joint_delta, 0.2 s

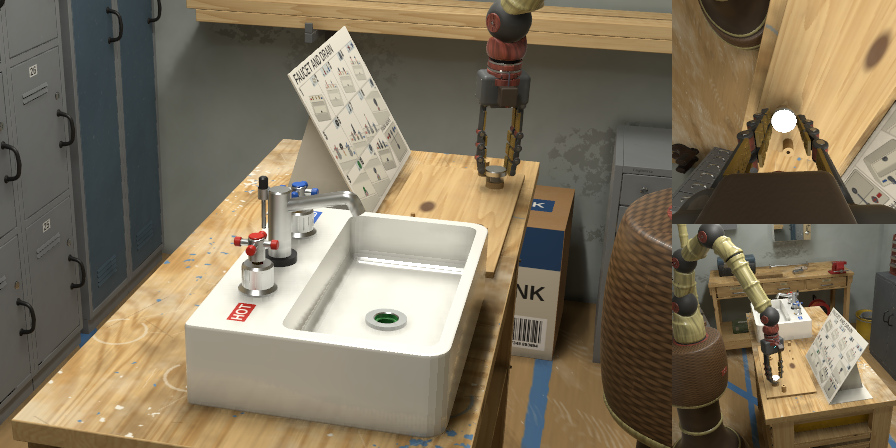R joints 18 14 34 97 -2 32 -151, 539 -167 921, 4 -3 -100, 71 71 0, 42. Torso joints 246. Base. Camera -469 1630 1606, 57 -73 -37, -79 -62 2

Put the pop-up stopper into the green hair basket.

R501492496503501509498495 B500500500
